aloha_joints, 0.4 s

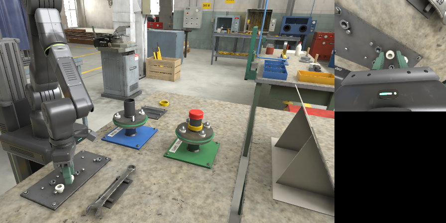R joints 25 36 103 0 41 -61, 404 -233 33, 0 0 -100, 58 -81 0, 35. Torso joints 462. Base. Camera 910 -653 523, -35 85 -40, 92 39 3
[0.438, 0.621, 1.800, 0.002, 0.719, -1.064, 0.32, 0.462, 0.000, 0.000, 0.000]

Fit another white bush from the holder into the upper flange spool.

[0.438, 0.621, 1.800, 0.002, 0.721, -1.064, 0.00, 0.462, 0.000, 0.000, 0.000]
